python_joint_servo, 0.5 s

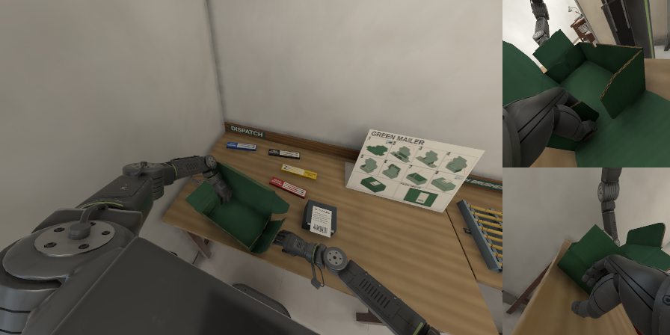R joints 20 37 -69 93 108 -25 -85, 336 6 44, 6 46 -88, 11 88 47, 36, tips 13 15 105, 17 64 105, 3 63 105, -10 64 102, -23 66 91. L joints 47 44 -80 50 118 -71 -116, 434 313 17, -8 0 -100, 26 96 -2, 0, tips 15 -34 104, 17 -44 106, 7 -42 104, -10 -38 100, -23 -39 92. Torso joints 864. Base. Head 24 49. Camera 121 30 731, 60 26 -76, 40 -92 0
right.servo_j([0.346, 0.640, -1.196, 1.628, 1.894, -0.434, -1.485])
right.gripper.move(0.036)
right.move_thumb(0.013, 0.015, 0.105)
right.move_index(0.017, 0.064, 0.105)
right.move_middle(0.003, 0.063, 0.105)
right.move_ring(-0.010, 0.064, 0.102)
right.move_little(-0.023, 0.066, 0.091)
left.servo_j([0.815, 0.764, -1.388, 0.867, 2.059, -1.238, -2.022])
left.gripper.move(0.000)
left.move_thumb(0.015, -0.034, 0.104)
left.move_index(0.017, -0.044, 0.106)
left.move_middle(0.007, -0.042, 0.104)
left.move_ring(-0.010, -0.038, 0.100)
left.move_little(-0.023, -0.039, 0.092)
torso.move(0.864)
base.move(0.000, 0.000, 0.000)
head.move(0.411, 0.864)

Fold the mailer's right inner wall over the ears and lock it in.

right.servo_j([0.500, 0.583, -1.324, 1.708, 1.727, -0.332, -1.179])
right.move_thumb(0.012, 0.015, 0.105)
right.move_middle(0.003, 0.064, 0.105)
right.move_ring(-0.011, 0.065, 0.102)
left.servo_j([0.813, 0.727, -1.396, 0.802, 2.059, -1.261, -2.030])
left.move_thumb(0.019, -0.070, 0.080)
left.move_index(0.016, -0.022, 0.093)
left.move_middle(0.004, -0.033, 0.099)
left.move_ring(-0.009, -0.036, 0.100)
torso.move(0.863)
